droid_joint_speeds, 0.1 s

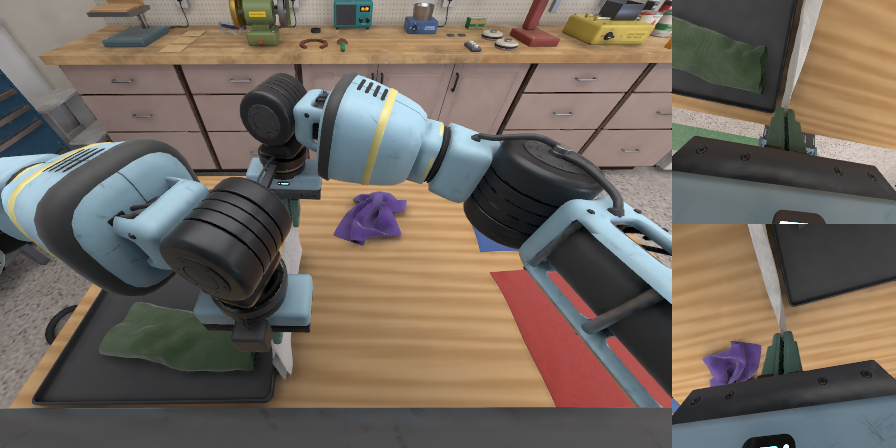R joints 108 -3 -81 71 84 -96 -107, 499 82 995, -1 3 -100, 1 100 3, 3. L joints 109 27 -83 136 93 -97 108, 290 86 994, -1 4 -100, -1 -100 -4, 2. Torso joints 446. Base. Head 0 49. Camera 169 1 1357, 66 0 -75, 0 -100 0

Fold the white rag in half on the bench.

[-0.23, 0.42, 0.08, 0.45, -0.07, 0.30, 0.01, 0.95, 0.11, -0.49, -0.35, -0.33, 0.00, -0.06, 0.19, 1.00, 0.000, 0.000, 0.000, 0.00, 0.00, 0.00]
